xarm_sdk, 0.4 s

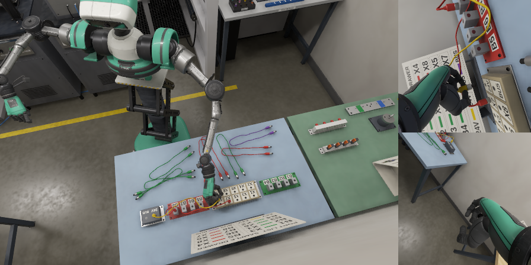R 395 -484 1081, 10 -8 -99, 74 67 2, 14, tips 17 26 106, 17 67 108, 6 43 74, -10 40 66, -21 39 59. L 599 574 941, 36 78 -52, -91 42 1, 2, tips 17 -34 106, 18 -57 109, 7 -45 62, -10 -43 56, -22 -41 51. Base. Camera 801 542 2021, -46 -12 -88, -20 98 -3
right.set_servo_cartesian([395.2, -484.3, 1081.1, 178.7, 7.4, 131.9])
right.set_gripper_position(125)
right.move_thumb(17.0, 26.3, 106.4)
right.move_index(17.4, 67.4, 107.5)
right.move_middle(5.9, 43.4, 73.7)
right.move_ring(-10.2, 40.4, 66.0)
right.move_little(-21.3, 39.4, 59.0)
left.set_servo_cartesian([599.4, 573.7, 940.5, 178.9, 58.9, -115.8])
left.set_gripper_position(19)
left.move_thumb(17.4, -34.0, 105.8)
left.move_index(18.3, -57.2, 108.6)
left.move_middle(6.7, -45.0, 62.3)
left.move_ring(-10.0, -42.7, 55.7)
left.move_little(-21.8, -41.5, 50.6)
base.move(0.0, 0.0, 0.0)

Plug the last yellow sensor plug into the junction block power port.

right.set_servo_cartesian([384.2, -505.8, 1080.3, 179.3, 5.3, 129.9])
right.move_thumb(17.2, 25.9, 106.3)
right.move_index(17.0, 67.3, 107.6)
right.move_middle(5.8, 43.5, 73.9)
right.move_ring(-10.3, 40.7, 65.2)
right.move_little(-21.3, 39.4, 58.7)
left.set_servo_cartesian([606.0, 585.8, 924.2, 178.7, 62.3, -116.0])
left.set_gripper_position(0)
left.move_thumb(18.5, -43.0, 101.8)
left.move_index(20.3, -46.3, 102.6)
left.move_middle(6.8, -45.1, 62.2)
left.move_ring(-10.5, -42.2, 56.2)
left.move_little(-21.4, -41.5, 50.5)
base.move(0.0, 0.1, 0.0)
